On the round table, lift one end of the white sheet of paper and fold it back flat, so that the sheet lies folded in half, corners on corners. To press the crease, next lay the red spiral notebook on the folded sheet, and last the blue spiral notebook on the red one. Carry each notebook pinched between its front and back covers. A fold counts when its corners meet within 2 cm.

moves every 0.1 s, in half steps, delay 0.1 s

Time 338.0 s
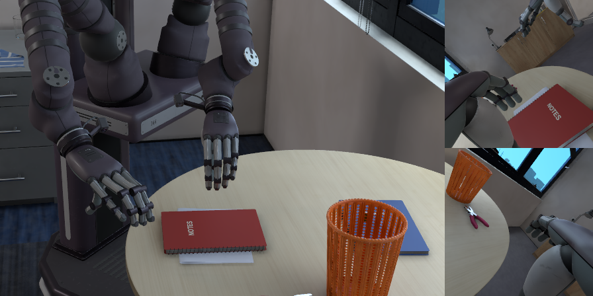C526 R463682542524594476568466435114t516452620i521634624m504633623r488633619l470630604e411583638 L504692603501594466496534594088t515510640i521407641m504407641r488407636l472404621e501589714

R618498552497480506500r500501500 L603492569497492500500e545476538
R622500554495478507500 L608492572497492500500
R622500554495478507500 L607494570499494499500
R620500555497478506500 L604492570497494500500
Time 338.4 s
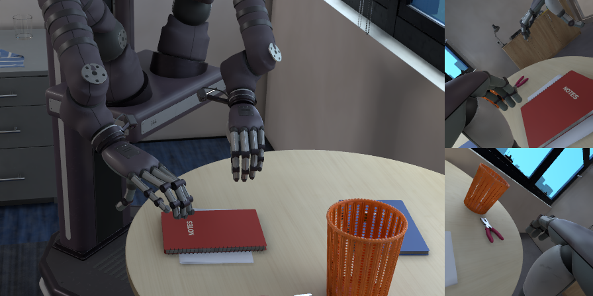C526 R483683550524595478576467444114t515452620i521634624m504634623r488634619l469634600e417582637 L523690613503593464493536593088t515510640i521407641m504407641r488407636l472404621e510584721

R622498554497478506500 L596492567497494500500
R622500554497480506500 L587494569e548488541
R622500554497480506500 L580494570500496500500e543488542
R620502555497480506500 L577494576500494500500e540486544
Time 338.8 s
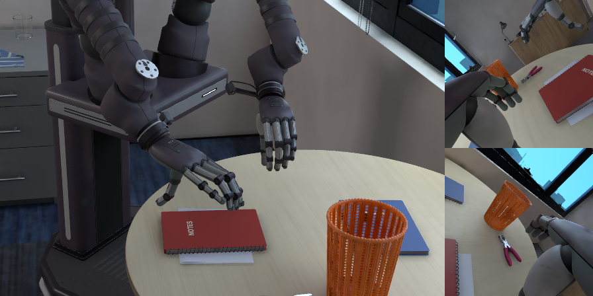C526 R504683558523595479584470454114t515452620i521634624m504634623r488634619l469634600e426582635 L539690624504593463490537592088t515510640i521407641m504407641r488407636l472404621e518581728

R619504554497478506500 L573494580499494499500e533484546
R619506554495478507500 L568494587497494500500
R621508553495478507500 L563494594
R622508554497480506500 L557494599497496500500
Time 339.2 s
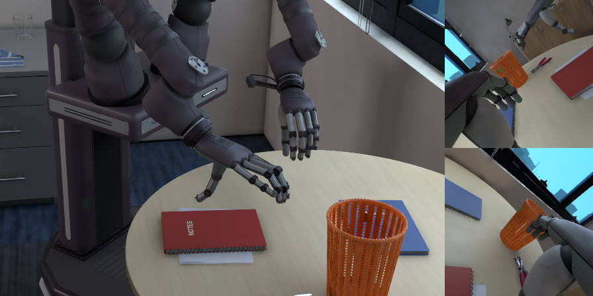C526 R525685567522596481590472466114t515452620i521634624m504634623r488634619l469634600e439583634 L552689637506593462487538592088t515510640i521407641m504407641r488407636l472404621e523578736

R622510554497480506500 L556492606499494499500
R622512554497480506500 L550494611
R620514555497478506500 L548494618500494500500
R621516553496478504500 L542494624499494501500
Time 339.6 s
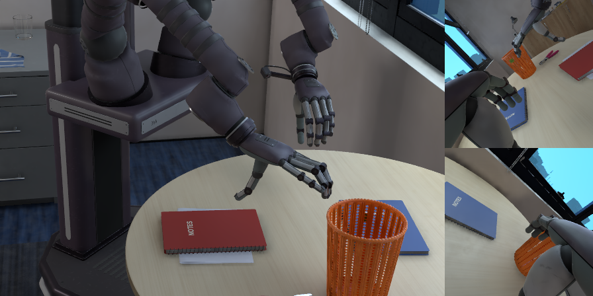C526 R546687575521596482594475477114t515452620i521634624m504634623r488634619l469634600e455586635 L562688654507592462485539591088t515510640i521407641m504407641r488407636l472404621e527575746

R621518553494478505500 L539494629
R621518553494480505500 L534494636497496500500
R620518555497480506500 L530494640500496500500
R619518554497480506500 L527494640500494500500
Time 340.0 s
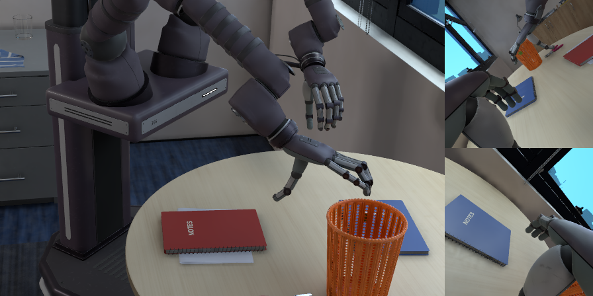C526 R566690583520596483597478490114t515452620i521634624m504634623r488634619l469634600e472592638 L569687676508592461482540590088t515510640i521407641m504407641r488407636l472404621e529571759

R619520554497478506500 L523494636500496500500
R621520553496478504500 L521496630499496501500
R619522551496480504500 L521496630499496501500
R598516543497484503500 L519496628499496501500
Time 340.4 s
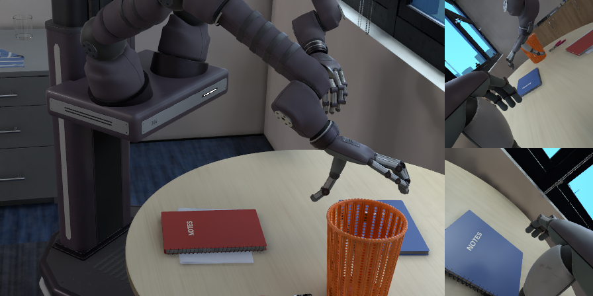C526 R587694592518597484598482503114t515452620i521634624m504634623r488634619l469634600e488602643 L574686699510591460479541589088t515510640i521407641m504407641r488407636l472404621e530569772

R558510528 L519496628500496500500
L519496628500496500500
R503498503499498499500 L518494627500496500500
Re507506505 L518494627500496500500e497500538
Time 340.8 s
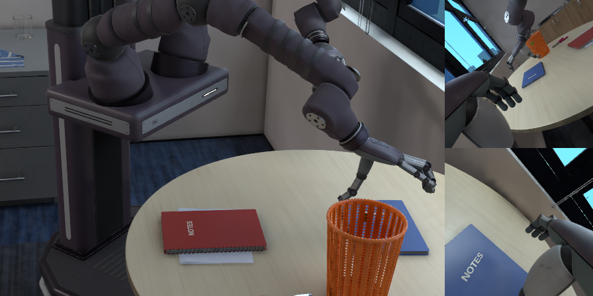C526 R597696596518597484598483508114t515452620i521634624m504634623r488634619l469634600e494606645 L578685720511591460477542588088t515510640i521407641m504407641r488407636l472404621e529568782

L521496627500496500500
L516496604
L510498564500498500500
L503498527
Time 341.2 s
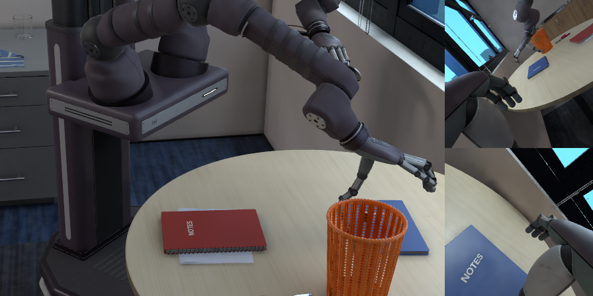C526 R598696596518597484598483509114t515452620i521634624m504634623r488634619l469634600e494607646 L581685738512591460475542587088t515510640i521407641m504407641r488407636l472404621e528568787

hold
hold
L497498500
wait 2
L496498498
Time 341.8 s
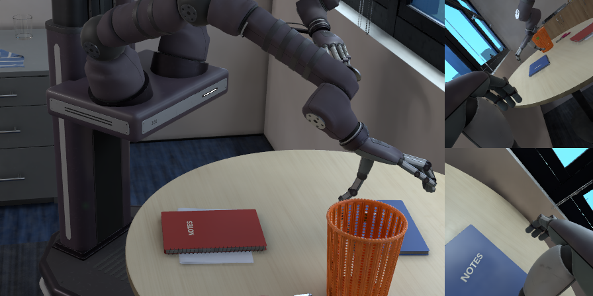C526 R597696596518597484598483509114t515452620i521634624m504634623r488634619l469634600e494607646 L582685742512591460475542587088t515510640i521407641m504407641r488407636l472404621e528568788

R499498499
hold
hold
R497498500
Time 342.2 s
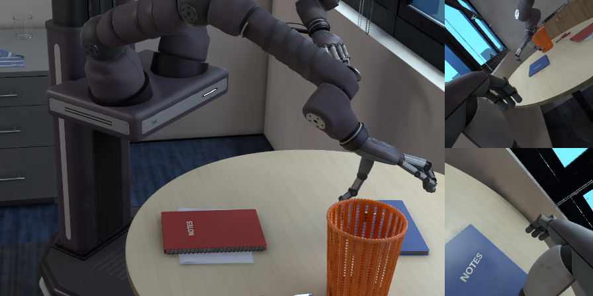C526 R597696596518597484598483509114t515452620i521634624m504634623r488634619l469634600e494607646 L582685742512591460475542587088t515510640i521407641m504407641r488407636l472404621e528568788

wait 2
R501518501501502513500
R506538503503504524500
R510554505503504533500 L499498499
R510554505501504534500
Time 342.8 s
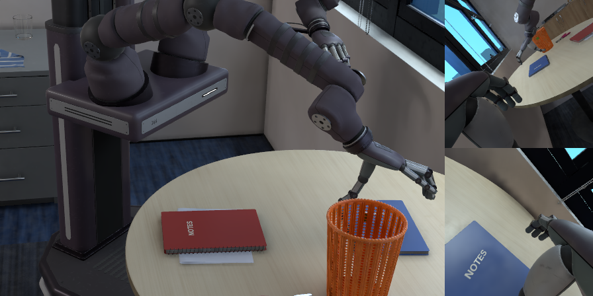C526 R598700596510598485599491507114t515452620i521634624m504634623r488634619l469634600e498610648 L582685742512591460475542587088t515510640i521407641m504407641r488407636l472404621e528568788

R506552503500504527500
R503550503499504520500 L497498500
R501548501499502511500
R499544501
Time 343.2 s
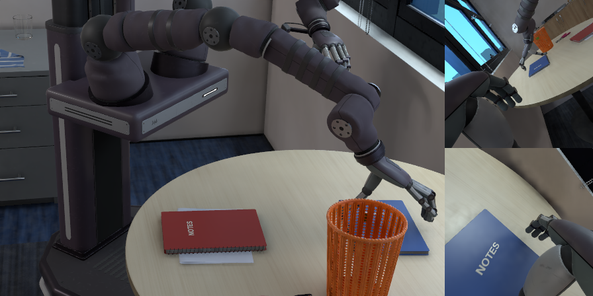C526 R598710596494599486600507505114t515452620i521634624m504634623r488634619l469634600e507625653 L582685741512591460475542587088t515510640i521407641m504407641r488407636l472404621e528568788

R487534498500500500500
R477520499500498494500
R475512499501498486500i500499500
R482512501502498482500
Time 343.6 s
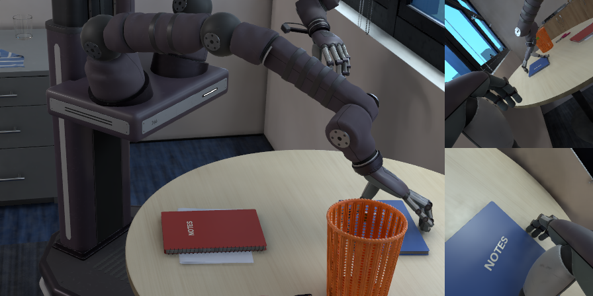C526 R596715596497599486600504506114t515452620i521636622m504634623r488634619l469634600e506624651 L582685741512591460475542587088t515510640i521407641m504407641r488407636l472404621e528568788

R489508499502498485500i500497501
hold
hold
Rt499500500
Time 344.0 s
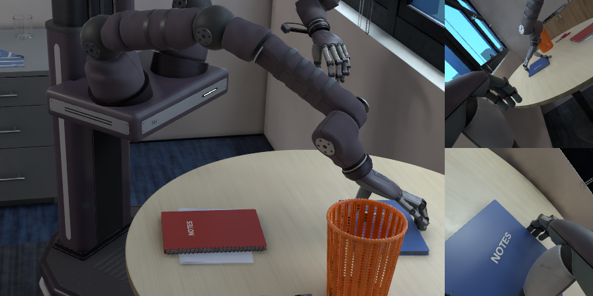C526 R595716596503599487600498507114t515452620i521633623m504634623r488634619l469634600e503621648 L582685741512591460475542587088t515510640i521407641m504407641r488407636l472404621e528568788

R500502500t500503503i500494505m500494505r500493505l501494506
Rt500512510i500488510m500488510r500487510l502488511
Ri500501500m500488510r500488510
Rt500507507i500499500m500500499r500499500l501498502
Rt500502501i500498499m500500497r500497500
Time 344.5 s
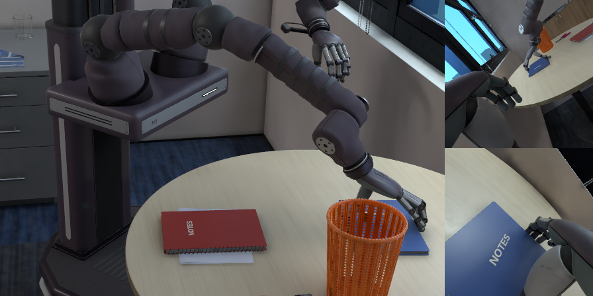C526 R596715596504599486600497507114t515454623i521629628m504629630r488628626l470623610e503621648 L582685741512591460475542587088t515510640i521407641m504407641r488407636l472404621e528568788

hold
Rt500500498m500497499r500497501
Rt499500499m500497500
hold
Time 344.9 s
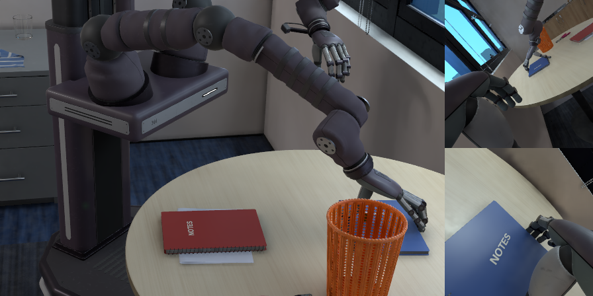C526 R596715596503599486600498507114t516455622i521630626m504630626r488630624l470626608e503621648 L582685741512591460475542587088t515510640i521407641m504407641r488407636l472404621e528568788

hold
R493504522506490500500
R492504545513478502500
R493502566517468504500
R493502576517464504500r501499500
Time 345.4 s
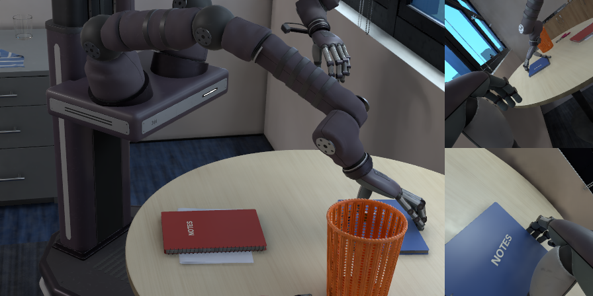C526 R595715600503599490599498513114t514455622i520630626m504630626r487629624l470626608e501621646 L582685741512591460475542587088t515510640i521407641m504407641r488407636l472404621e528568788

R492502580514464504500
R489502583513464505500
R487502584510462505500
R486502586507460502500
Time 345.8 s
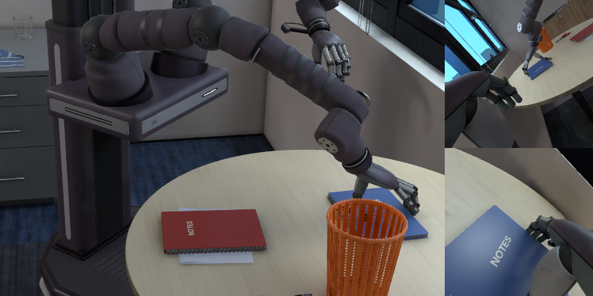C526 R595715611502600497595498530114t514455622i520630626m503630626r488629623l470626608e501620645 L582685741512591460475542587088t515510640i521407641m504407641r488407636l472404621e528568788

R484504587504460502500
R484504587503460500500
R486504589503460500500t501500500i501497501r499500500
R486502589503460500500
